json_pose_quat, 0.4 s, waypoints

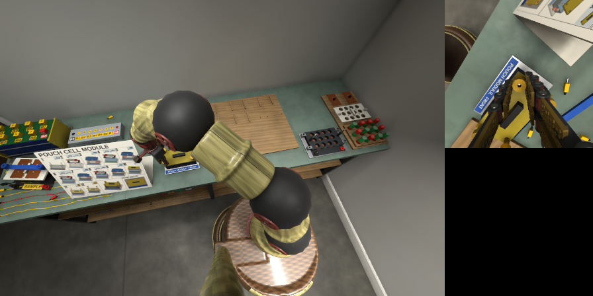R 407 462 108, 0 0 -100, 70 71 0, 22. Camera 38 191 942, 45 -5 -89, -9 -100 0
{"arm": {"position": [0.407, 0.462, 0.108], "rotation": [0.000, 0.379, 0.925, -0.001], "gripper": 0.022}}

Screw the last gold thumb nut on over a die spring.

{"arm": {"position": [0.406, 0.463, 0.105], "rotation": [0.000, 0.648, 0.761, -0.002], "gripper": 0.037}}
